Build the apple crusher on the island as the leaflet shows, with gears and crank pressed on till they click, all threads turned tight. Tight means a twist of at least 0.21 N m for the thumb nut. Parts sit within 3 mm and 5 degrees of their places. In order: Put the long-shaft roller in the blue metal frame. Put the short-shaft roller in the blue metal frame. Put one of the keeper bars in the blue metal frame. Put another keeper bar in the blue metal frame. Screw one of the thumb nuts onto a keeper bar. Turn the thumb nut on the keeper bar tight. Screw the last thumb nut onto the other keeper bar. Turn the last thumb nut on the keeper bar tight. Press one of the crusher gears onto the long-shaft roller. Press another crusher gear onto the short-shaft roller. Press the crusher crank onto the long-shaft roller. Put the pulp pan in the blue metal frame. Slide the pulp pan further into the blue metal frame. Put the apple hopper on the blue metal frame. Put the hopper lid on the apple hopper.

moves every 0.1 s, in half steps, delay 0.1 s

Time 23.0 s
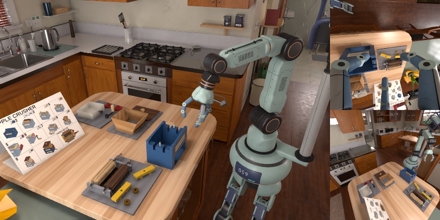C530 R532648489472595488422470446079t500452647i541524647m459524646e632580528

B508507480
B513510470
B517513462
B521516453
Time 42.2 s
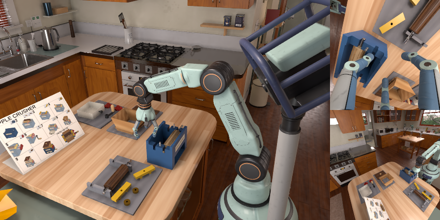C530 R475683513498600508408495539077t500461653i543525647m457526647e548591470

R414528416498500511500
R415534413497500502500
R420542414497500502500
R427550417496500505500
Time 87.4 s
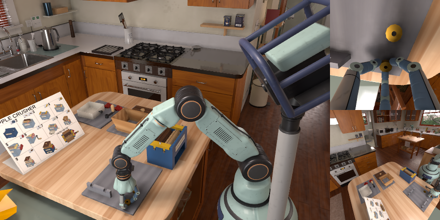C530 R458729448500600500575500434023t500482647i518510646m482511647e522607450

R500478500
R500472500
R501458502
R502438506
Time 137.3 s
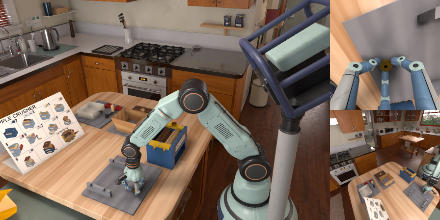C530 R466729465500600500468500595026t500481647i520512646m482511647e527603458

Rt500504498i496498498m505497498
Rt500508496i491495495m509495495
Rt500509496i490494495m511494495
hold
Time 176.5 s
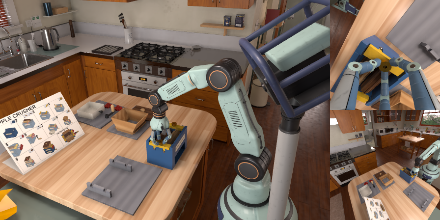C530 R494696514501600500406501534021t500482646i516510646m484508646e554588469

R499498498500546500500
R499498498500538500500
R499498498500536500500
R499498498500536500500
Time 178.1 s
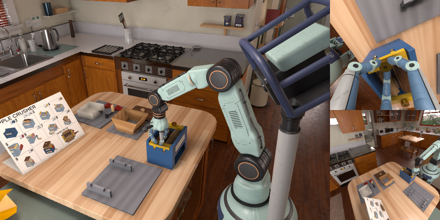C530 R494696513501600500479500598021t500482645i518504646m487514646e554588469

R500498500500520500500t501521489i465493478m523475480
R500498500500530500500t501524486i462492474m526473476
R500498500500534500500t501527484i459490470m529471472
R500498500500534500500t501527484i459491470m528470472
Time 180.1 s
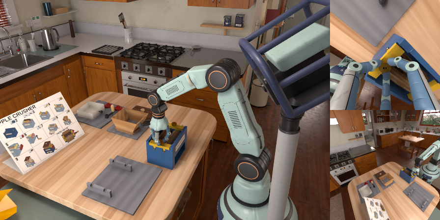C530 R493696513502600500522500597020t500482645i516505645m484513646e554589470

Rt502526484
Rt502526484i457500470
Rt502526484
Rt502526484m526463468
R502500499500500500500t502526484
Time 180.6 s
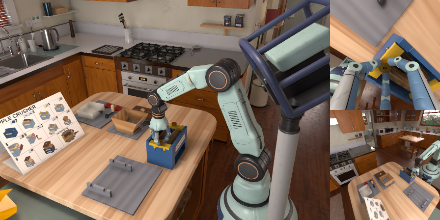C530 R493696513502600500524499597020t500482645i516505645m484512646e554589470

Rt502526484m526463468
Rt502526484i458500471
Rt502525485m530466468
Rt501517491i469494480m524476481
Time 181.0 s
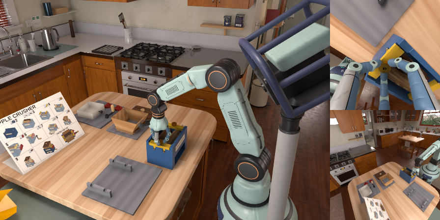C530 R493696513502600500523499597021t500483645i514508645m479508646e553589470

R506498498500506500500t500504498i493498497m508496497
Rt500498500i502499500m501503500
Rt500497500i504501500m499504500
R504500499t500494500i506503500m496504500
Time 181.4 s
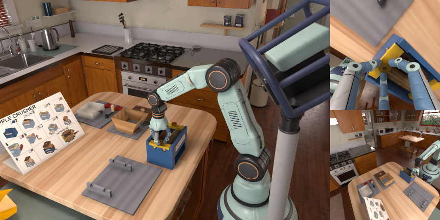C530 R493696513502600500524499597025t500481645i517509646m478509647e554589469

Rt500492501i507505500m495504500
Ri507506501m498503500
Ri504503501
R500496500i501501501m501501500
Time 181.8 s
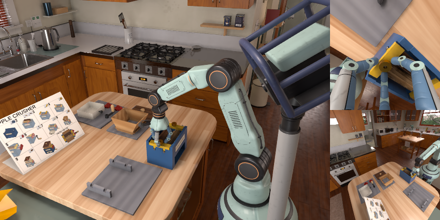C530 R494696513502600500525499597038t500474646i523513646m475513647e554589469

R500488500
R500478500
R500472500
R503468498501498502500
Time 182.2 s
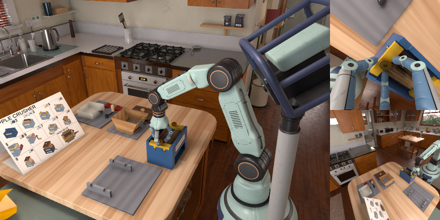C530 R493694513502600500525499597040t500472646i524514647m475514647e555588469

R515464494505490511500
R528460488513480518500
R541456481519470523500
R544458479523464526500
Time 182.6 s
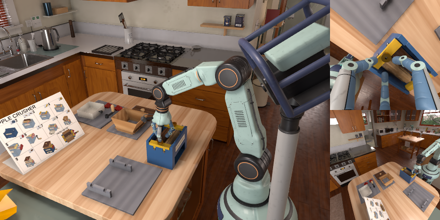C530 R496686512494600505518496598040t500472646i524514647m475514647e563584463

R539466482523468523500
R530478487519478516500
R515490494510490508500
hold
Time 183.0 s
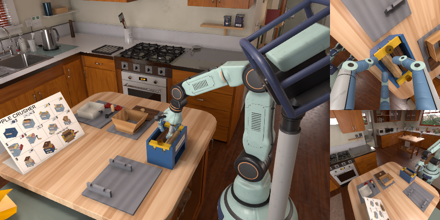C530 R504678509476595517498482598040t500472646i524514647m475514647e582580450

hold
R498500501499500498500
hold
hold
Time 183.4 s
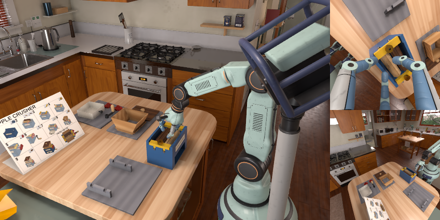C530 R504678509475595518496481598040t500472646i524514647m475514647e582580449

B499500502
B497497509
R502500499 B493493522
B488488537
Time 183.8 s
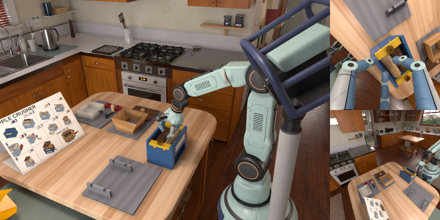C530 R504678507475595518494480598040t500472646i524514647m475514647e583580450

B484484549
B480481559
B478479567
B477477572
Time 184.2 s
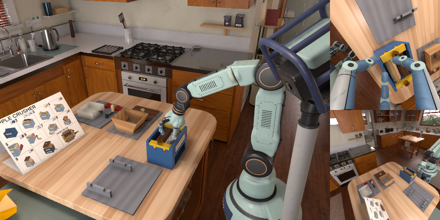C530 R505678499472595513477480595040t500472646i524514647m475514647e593580457

B477476575
B477476573
B478478569
B480480563
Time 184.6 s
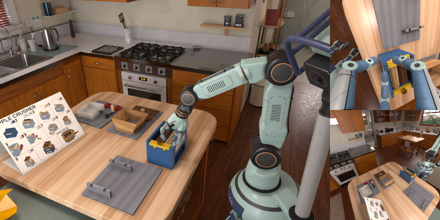C530 R507678490470595506456480588040t500472646i524514647m475514647e603580468

B483483552
B486486542
B491491529
B495496515
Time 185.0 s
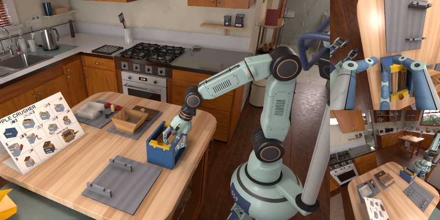C530 R510678485469595502446481582040t500472646i524514647m475514647e607580474

B495498509
B487496516
B474491532
B460485547
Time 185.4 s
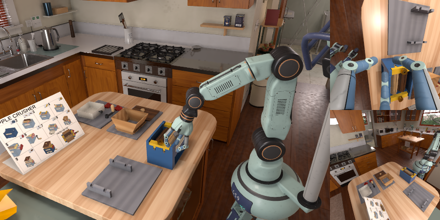C530 R513678482470595501441480578040t500472646i524514647m475514647e612580479

B451481559
B445479567
B443477570
R498500501 B445478568
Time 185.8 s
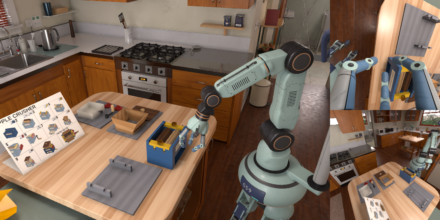C530 R529678482470595496429480567040t500472646i524514647m475514647e624580492

B449480563
B457484553
B467488540
B480493525
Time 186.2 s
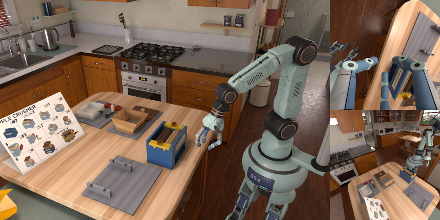C530 R546678485471595490418480554040t500472646i524514647m475514647e638580512

B492497509
B495499504
B489499509
B479498517
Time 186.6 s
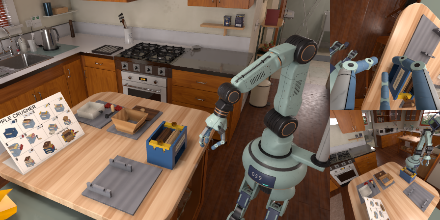C530 R548678484471595489416481551040t500472646i524514647m475514647e641580517

B469496523
B460495529
B454494535
B447492541
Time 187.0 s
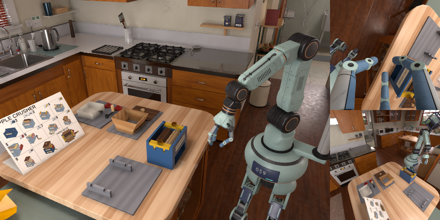C530 R560678490472595487413481544040t500472646i524514647m475514647e648580527

B442491544
B439491547
B435490550
B432489553
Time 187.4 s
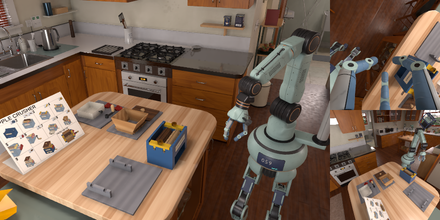C530 R581678502475595483407480530040t500472646i524514647m475514647e663580555

B431489554
B430489554
B430489553
B432490552
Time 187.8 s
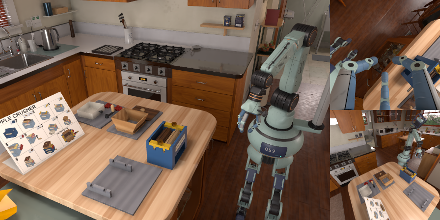C530 R599678517477595479403480517040t500472646i524514647m475514647e671580577

B435490551
B439491548
B443491544
B448492540
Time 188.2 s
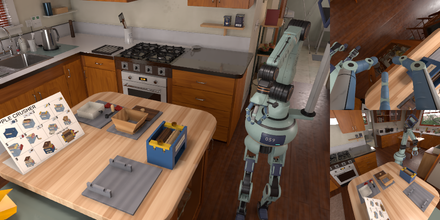C530 R615678534480595476402480502040t500472646i524514647m475514647e678580605

B454494535
B461495530
B469496524
B477497518
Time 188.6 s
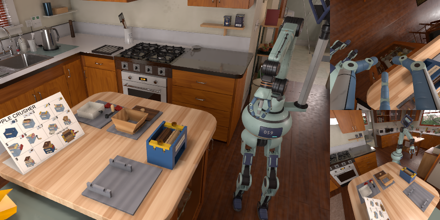C530 R625678549483595474402480491040t500472646i524514647m475514647e680580629

B485498511
B493499505
B493499505
B485496512
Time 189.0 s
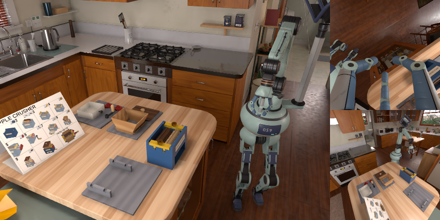C530 R627678551484595474403481489040t500472646i524514647m475514647e680580634

B472492522
B459489531
B450486537
B443484542
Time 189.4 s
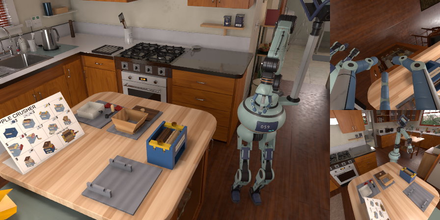C530 R631678563486595473404481481040t500472646i524514647m475514647e677580650

B440482545
B439482547
B440482546
B445484542
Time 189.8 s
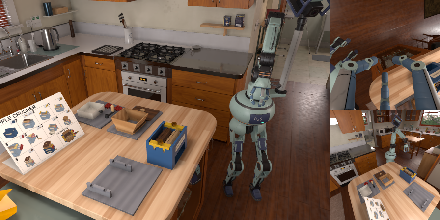C530 R635678582490595471407480469040t500472646i524514647m475514647e671580670

B452486536
B460489530
B471492522
B484495513
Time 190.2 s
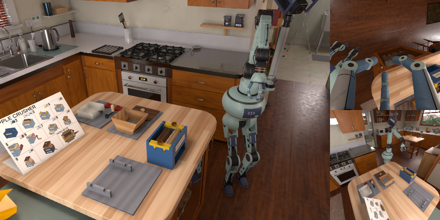C530 R636678600493595470411481459040t500472646i524514647m475514647e661580694

B494498505
B494496502
B486490503
B476483506
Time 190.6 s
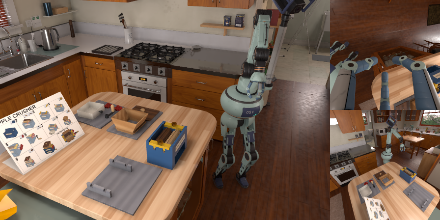C530 R635678601493595470411480458040t500472646i524514647m475514647e658580697

B467477509
B460472511
B455469511
B451466512
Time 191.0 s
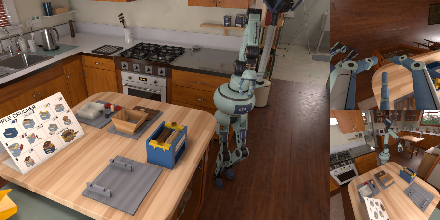C530 R624678612494595470412481456040t500472646i524514647m475514647e647580706

B450464513
B450464514
B451465513
B455468512
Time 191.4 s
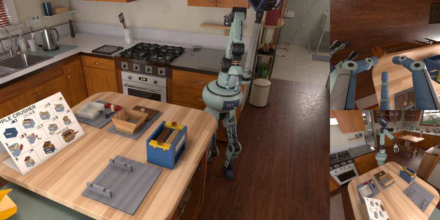C530 R605678630496595470414481452040t500472646i524514647m475514647e622580727

B459470511
B465475510
B472480508
B480486505
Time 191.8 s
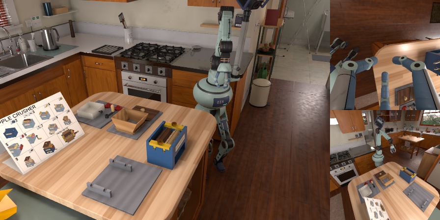C530 R592678642497595469416481449040t500472646i524514647m475514647e606580738

B489492502
hold
B498498499
B496494497
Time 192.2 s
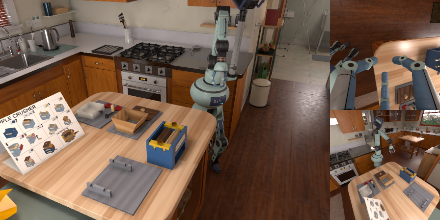C530 R590678643497595469416481449040t500472646i524514647m475514647e603580740

B492489496
B489485494
B487482493
B485479491
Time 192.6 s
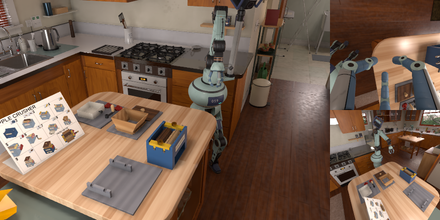C530 R582678645496595470415481450040t500472646i524514647m475514647e599580742

B482476490
B480473489
B478471488
B477469486
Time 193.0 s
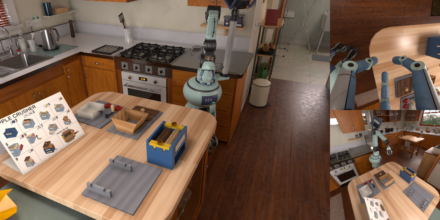C530 R567678649495595470414481453040t500472646i524514647m475514647e587580745

B475467485
B474465485
B473463485
B473462484
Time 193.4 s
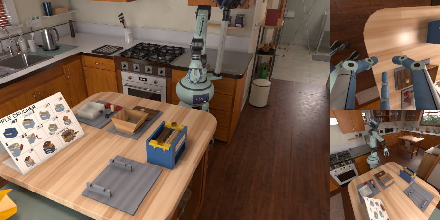C530 R546678656494595470412481457040t500472646i524514647m475514647e570580751

B472462484
B471461484
B472462484
B472462483
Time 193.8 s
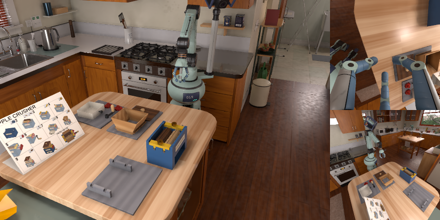C530 R519678667492595470410481462040t500472646i524514647m475514647e546580761

B472463484
B473464485
B474465485
B476467486
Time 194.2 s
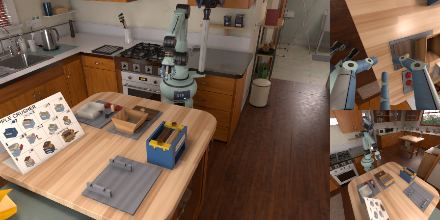C530 R496678677491595471408481466040t500472646i524514647m475514647e528580769

B477469487
B479471488
B481473488
B483476490
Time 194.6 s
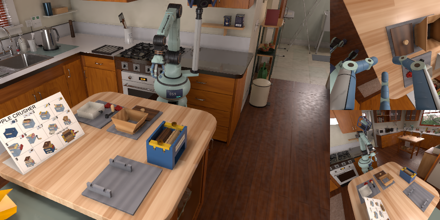C530 R479678685490595471407481470040t500472646i524514647m475514647e514580776

B485480491
B487483493
B490487494
B493490496
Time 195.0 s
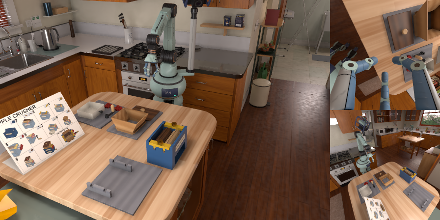C530 R469678690489595471406481471040t500472646i524514647m475514647e507580780

B495494497
hold
hold
hold
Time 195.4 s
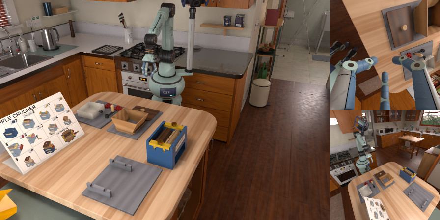C530 R466678692489595471406481472040t500472646i524514647m475514647e504580782

hold
hold
hold
hold
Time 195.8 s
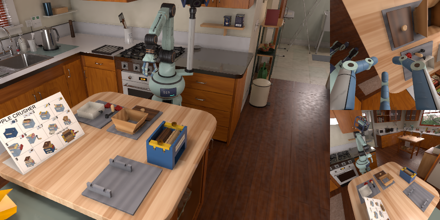C530 R466678692489595471406481472040t500472646i524514647m475514647e504580782

hold
B503499500
B514494501
B528489502
B538485503
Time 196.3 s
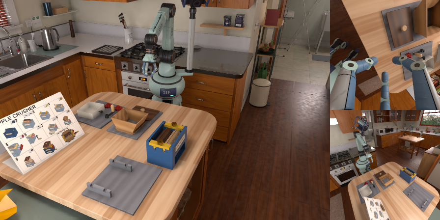C530 R466678691489595471406480472040t500472646i524514647m475514647e504580780

B539485502
B530488502
B514494501
hold
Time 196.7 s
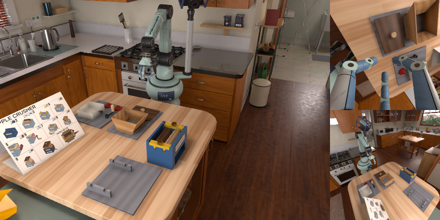C530 R461679671489595472406481471040t500472646i524514647m476514647e498580763

hold
hold
hold
hold
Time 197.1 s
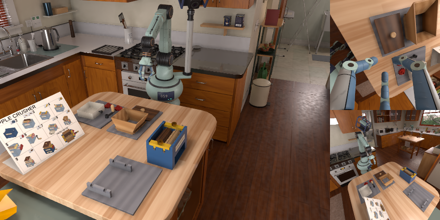C530 R462678673489595471406481471040t500472646i524514647m475514647e499580764

hold
hold
R479512491505492504500
R455528481511484509500
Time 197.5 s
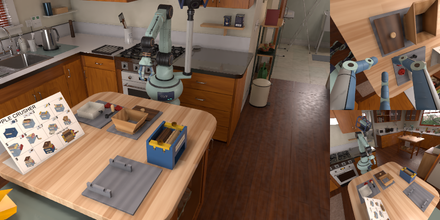C530 R461678673489595471406480471040t500472646i524514647m475514647e498580762

R430544471514476512500
R413552466516472516500
R401560464517468517500
R397564465519464516500
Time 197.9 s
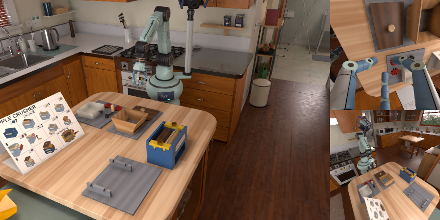C530 R448686668486597479414477455040t500472646i524514647m475514647e492582749

R395566466525466514500
R396568470529468514500
R408566474528472512500
R425560480524476510500
